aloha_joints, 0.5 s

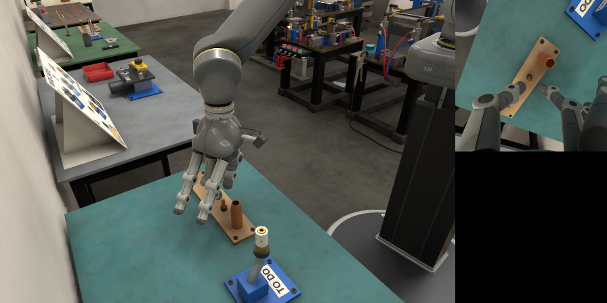R joints 18 54 -2 79 -8 52 -56, 693 -202 83, 6 3 -100, 94 34 7, 20, tips 0 -22 176, 30 124 157, 0 21 178, -30 120 162. Torso joints 854. Camera 1031 270 561, -50 -66 -55, -77 64 -6
[0.310, 0.936, -0.029, 1.383, -0.135, 0.903, -0.982, 0.13, 0.000, -0.022, 0.176, 0.030, 0.124, 0.157, 0.000, 0.021, 0.178, -0.030, 0.120, 0.162, 0.854]

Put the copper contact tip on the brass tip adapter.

[0.312, 0.944, -0.027, 1.386, -0.134, 0.885, -0.986, 0.13, 0.000, -0.023, 0.176, 0.030, 0.124, 0.158, 0.000, 0.020, 0.178, -0.030, 0.125, 0.156, 0.854]
